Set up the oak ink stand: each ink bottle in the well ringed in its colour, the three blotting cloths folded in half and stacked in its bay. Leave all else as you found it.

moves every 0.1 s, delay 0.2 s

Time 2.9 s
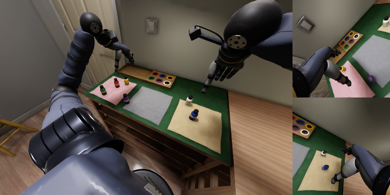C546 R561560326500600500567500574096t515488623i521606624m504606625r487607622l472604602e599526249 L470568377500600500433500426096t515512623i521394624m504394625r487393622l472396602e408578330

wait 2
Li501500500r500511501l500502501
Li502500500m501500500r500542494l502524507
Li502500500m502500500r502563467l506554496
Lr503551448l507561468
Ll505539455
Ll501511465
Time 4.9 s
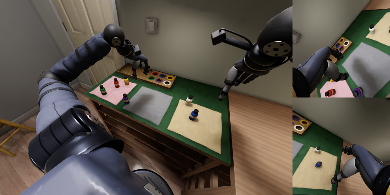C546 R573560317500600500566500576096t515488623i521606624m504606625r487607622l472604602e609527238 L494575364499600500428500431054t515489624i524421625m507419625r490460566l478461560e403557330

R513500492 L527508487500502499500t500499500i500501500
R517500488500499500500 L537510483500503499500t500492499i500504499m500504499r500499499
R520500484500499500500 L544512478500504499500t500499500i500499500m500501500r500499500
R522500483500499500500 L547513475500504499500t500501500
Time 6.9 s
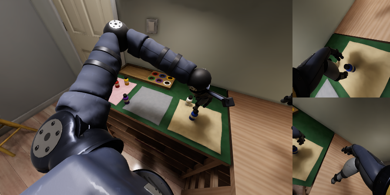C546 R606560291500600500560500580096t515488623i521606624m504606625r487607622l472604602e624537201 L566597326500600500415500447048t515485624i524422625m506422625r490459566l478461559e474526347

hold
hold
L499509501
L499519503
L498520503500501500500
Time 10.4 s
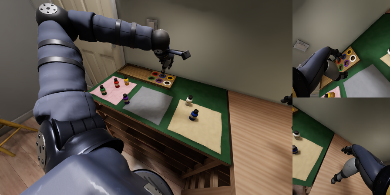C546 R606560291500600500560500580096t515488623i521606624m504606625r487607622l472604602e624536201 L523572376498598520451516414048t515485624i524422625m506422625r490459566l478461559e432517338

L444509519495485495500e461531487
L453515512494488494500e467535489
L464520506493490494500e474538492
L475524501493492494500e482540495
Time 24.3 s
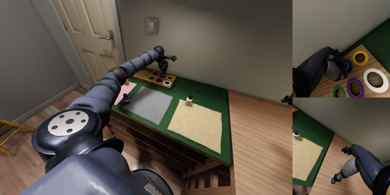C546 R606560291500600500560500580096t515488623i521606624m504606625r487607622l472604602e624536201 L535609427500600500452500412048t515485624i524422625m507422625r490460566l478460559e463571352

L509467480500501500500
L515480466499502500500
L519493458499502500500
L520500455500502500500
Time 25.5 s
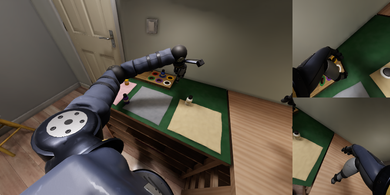C546 R606560291500600500560500580096t515488623i521606624m504606625r487607622l472604602e624536201 L555595380500600501445500417048t515485624i524422625m507422625r490460566l479461560e463568353

L520502456500503500500
L518502460499502500500e521502497
L513502470e515500498
L508501480500501500500
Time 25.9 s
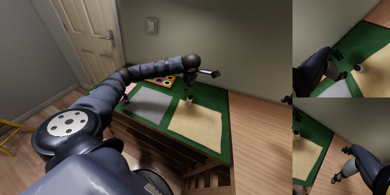C546 R606560291500600500560500580096t515488623i521606624m504606625r487607622l472604602e624536201 L564597360500600500442500419048t515485624i524422625m507422625r490460566l479461560e471571352

L504500490
hold
hold
hold
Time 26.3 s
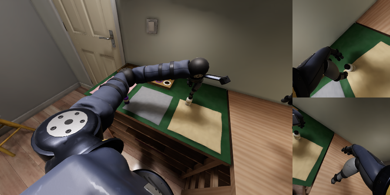C546 R606560291500600500560500580096t515488623i521606624m504606625r487607622l472604602e624536201 L567597353500600500441500419048t515485624i524422625m507422625r490460566l479461560e476571351

hold
L500510500
L499520500
L499526501
L499528500
L500525500
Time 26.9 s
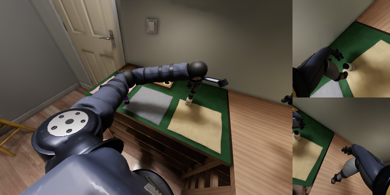C546 R606560291500600500560500580096t515488623i521606624m504606625r487607622l472604602e624536201 L567601353500600500441500419048t515485624i524422625m507422625r490460566l479461560e475573350

L500519500
L500511500
hold
hold
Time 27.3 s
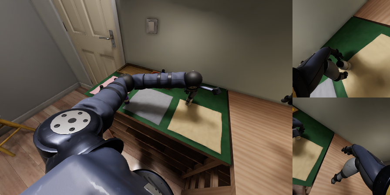C546 R606560291500600500560500580096t515488623i521606624m504606625r487607622l472604602e624536201 L567612353500600500441500419048t515485624i524422625m507422625r490460566l479461560e473578349

hold
Lt500495500i500505500m500505500
hold
Lt500495500i500505500m500505500
Lt500496500i500505500m500505500
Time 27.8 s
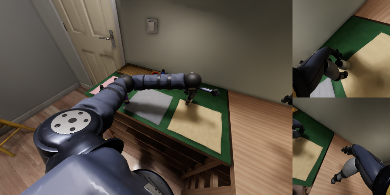C546 R606560291500600500560500580096t515488623i521606624m504606625r487607622l472604602e624536201 L567613353500600500441500419044t515483624i524424625m507424625r490460566l479461560e473579349

Lt500496500i500505500m500505500
Lt500496500i500505500m500505500
Lt500496500i500505500m500505500
Lt500496500i500503500m500505500
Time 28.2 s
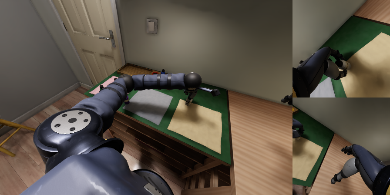C546 R606560291500600500560500580096t515488623i521606624m504606625r487607622l472604602e624536201 L567613353500600500441500419032t515478624i524431625m507431625r490460566l479461560e473579349

Lt500499500i500501500m499500500
Lt501489497i499505498m499504498r500500499l500500499
Lt502478494i498511497m499509496r500500497l500500497
Lt503471491i498515496m500513495l501500497
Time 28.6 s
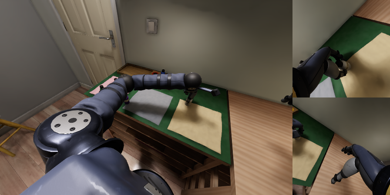C546 R606560291500600500560500580096t515488623i521606624m504606625r487607622l472604602e624536201 L567613353500600500441500419030t515477625i524432626m506433626r490460566l479461560e473579349

L500494500t503473491r500500497
L499484501t503473491i498516495m500513495r500500497l501499497
L495475509e497486504
L488469521500498500500r500500497l500500498e490481506
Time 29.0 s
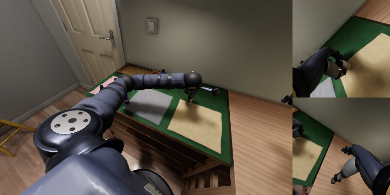C546 R606560291500600500560500580096t515488623i521606624m504606625r487607622l472604602e624536201 L567611353500600500441500419025t515474624i524433626m506434625r490460563l479461557e473578349

L482473533500497500500t502473491r500500497l500500498
L477484541500497500500
L475492546500497500500
L475496547500497500500r499499498l500499498
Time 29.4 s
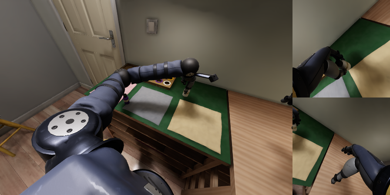C546 R606560291500600500560500580096t515488623i521606624m504606625r487607622l472604602e624536201 L561600364500600500443500418025t515474624i524434626m506435625r491460559l479460553e469572351

L475498547500496500500
L474498546500496500500e482494501
L475499544500496500500r500499499l500499499e486493501
L477503542500497500500
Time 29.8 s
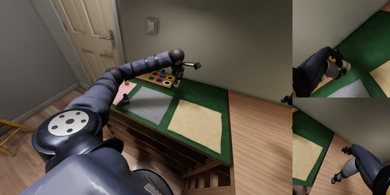C546 R606560291500600500560500580096t515488623i521606624m504606625r487607622l472604602e624536201 L550599385500600499448499415025t515474624i524434625m506435625r490459557l479459551e460570352

L482508533501498500500
L489513519501498500500r500498499
L496512508
hold
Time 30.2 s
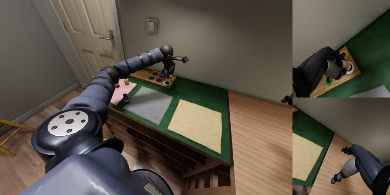C546 R606560291500600500560500580096t515488623i521606624m504606625r487607622l472604602e624536201 L541601401500600500451500413025t515474624i524434625m506435625r490459556l478458551e455569352

L500501500
hold
hold
hold
L500504499
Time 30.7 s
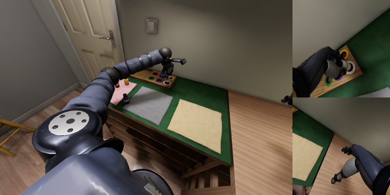C546 R606560291500600500560500580096t515488623i521606624m504606625r487607622l472604602e624536201 L540603403500600500452500412025t515474624i524434625m506435625r490457556l478458551e454570352

L500509499
L500512499
L500513500
L500512500
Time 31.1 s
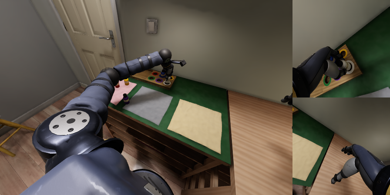C546 R606560291500600500560500580096t515488623i521606624m504606625r487607622l472604602e624536201 L540606402500600500452500412025t515474624i524434625m506435625r490457556l478458551e454571352

L500510500
L500506500
hold
hold
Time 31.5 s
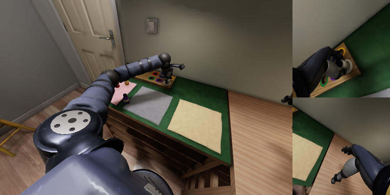C546 R606560291500600500560500580096t515488623i521606624m504606625r487607622l472604602e624536201 L540611402500600500452500412025t515474624i524434625m506435625r490457556l478458551e454573351

hold
Lt501486497i499508498m500506498
Lt500499500i500501500m500501500
Lt500501500i500498500m500499500
Lt500502500i500497500m500497500
Lt500503500i500496500m500496500
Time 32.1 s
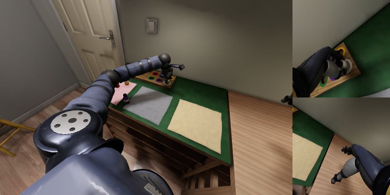C546 R606560291500600500560500580096t515488623i521606624m504606625r487607622l472604602e624536201 L540611402500600500452500412027t515476624i524433626m506434625r490457556l478458551e454573351

Lt500507500i500492500m500492500r500501502l500501501
Lt500508500i500491500m500490500r500503503l500502505
Lt500505500m500493500r500502506l500501504
Lr500501504l501502504
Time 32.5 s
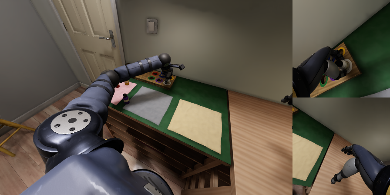C546 R606560291500600500560500580096t515488623i521606624m504606625r487607622l472604602e624536201 L540611402500600500452500412036t515480625i524428626m506429625r490457556l478459551e454573351

Lm500499500l501501504
Lr500500502l501501504
Lr500500502l500499503
Lr500500502l500500502
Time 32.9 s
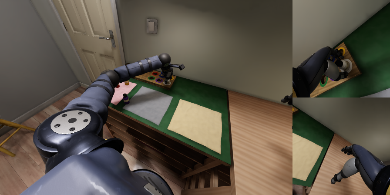C546 R606560291500600500560500580096t515488623i521606624m504606625r487607622l472604602e624536201 L540611402500600500452500412048t514485624i524421626m506422625r490459561l479461556e454573351

Lr500500502l500500501
Lr500500502
Lr500500502
hold
L500494499
L500485499
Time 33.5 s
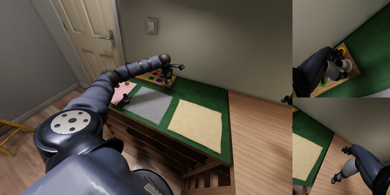C546 R606560291500600500560500580096t515488623i521606624m504606625r487607622l472604602e624536201 L540611402500600500452500412048t514485624i524421626m506422625r490460565l478461559e454573351

L499474496500502500500
L497465490500506500500
L495469483500510500500e487486501
L493483475500514500500
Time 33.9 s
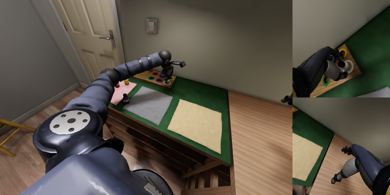C546 R606560291500600500560500580096t515488623i521606624m504606625r487607622l472604602e624536201 L540605401500600500451500413048t514485624i524421626m506422625r490460566l478461560e454571352

L492494470499516500500
L491498469499517500500
L492497470500517500500
L492497469499517500500
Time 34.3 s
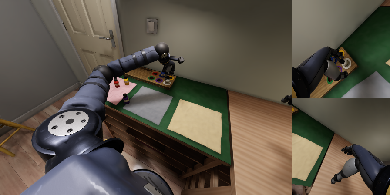C546 R606560291500600500560500580096t515488623i521606624m504606625r487607622l472604602e624536201 L537596391500600500435500424048t514485624i524421626m506422625r490460566l478461560e446568351

L492498469499517500500
L491498470500517500500
L491498470499517500500
L492497469499517500500
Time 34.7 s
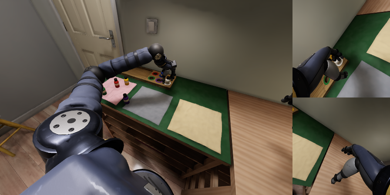C546 R606560291500600500560500580096t515488623i521606624m504606625r487607622l472604602e624536201 L534595378500600500417500444048t514485624i524421626m506422625r490460566l478461560e437567349

L492497469500517500500
L492498470499517500500
L492498470499517500500
L492497470500517500500
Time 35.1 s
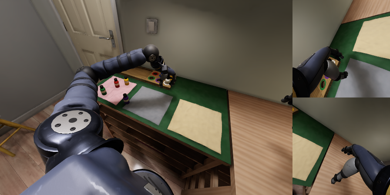C546 R606560291500600500560500580096t515488623i521606624m504606625r487607622l472604602e624536201 L530594364500600501406500467048t514485624i524421626m506422625r490460566l478461560e430566347

L491497469500517500500
L492498469499517500500
L492497470499516500500e493495497
L492497470499516500500e492494497
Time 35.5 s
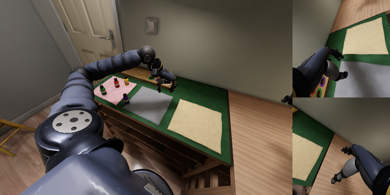C546 R606560291500600500560500580096t515488623i521606624m504606625r487607622l472604602e624536201 L526593351500600501400500493048t514485624i524421626m506422625r490460566l478461560e425565345

L492497469499517500500
L492498469500517500500
L492498470500517500500
L492498472499516500500
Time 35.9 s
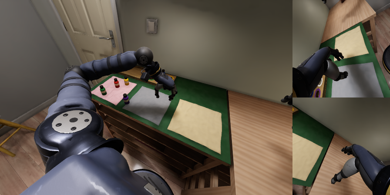C546 R606560291500600500560500580096t515488623i521606624m504606625r487607622l472604602e624536201 L522592337500600500402500518048t514485624i524421626m506422625r490460566l478461560e422564344

L493498477499513500500
L495498483500509500500
L498499490500505500500
hold
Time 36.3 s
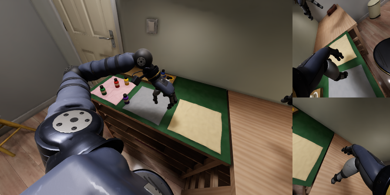C546 R606560291500600500560500580096t515488623i521606624m504606625r487607622l472604602e624536201 L519591325500600500409500541048t514485624i524421626m506422625r490460566l478461560e422564343

L500500499
hold
hold
B497500500
B487500500
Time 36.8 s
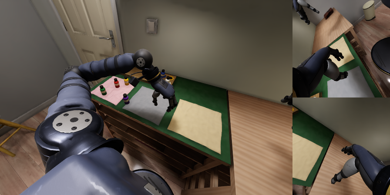C546 R606560291500600500560500580096t515488623i521606624m504606625r487607622l472604602e624536201 L518591322500600500411500545048t514485624i524421626m506422625r490460566l478461560e422564343

L499500500500501500500 B472500500
B459500500
B450500500
B444500500
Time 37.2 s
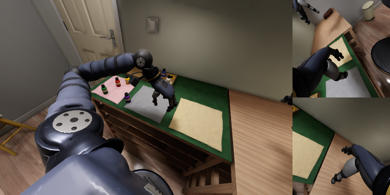C546 R606561291500600499560501580096t515488623i521606624m504606625r487607622l472604602e623536200 L518591322500600499411500545048t514485624i524421626m506422625r490460566l478461560e421564342

B441500501
B443500501
L500499499 B449500500
B458500500
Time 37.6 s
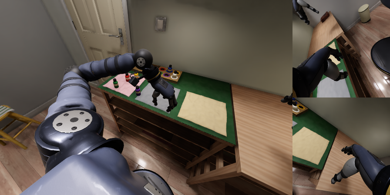C546 R606560291500600500560500580096t515488623i521606624m504606625r487607622l472604602e624536201 L518591322500600500411500545048t514485624i524421626m506422625r490460566l478461560e422564343

B469500500
B483500500
B496500503
B501500512
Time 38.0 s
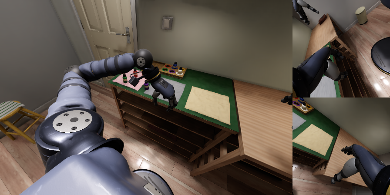C546 R606560291500600500560500580096t515488623i521606624m504606625r487607622l472604602e625537202 L519591323501600500411500545048t514485624i524421626m506422625r490460566l478461560e423564344

B501500525
L498500500 B500500538
R496498500 L496499499500499500500 B500500549
L498500500 B500500558
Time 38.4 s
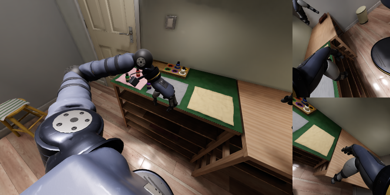C546 R606561291500600500560500580096t515488623i521606624m504606625r487607622l472604602e623536201 L518591322500600500411500545048t514485624i524421626m506422625r490460566l478461560e421564343

B500500565
B500500570
L499500500 B500500574
B500500575
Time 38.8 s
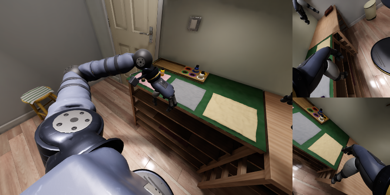C546 R606560291500600500560500580096t515488623i521606624m504606625r487607622l472604602e624536201 L518591322500600500411500545048t514485624i524421626m506422625r490460566l478461560e422564343

B500500574
R500500500 B500500570
B500500565
B500500557
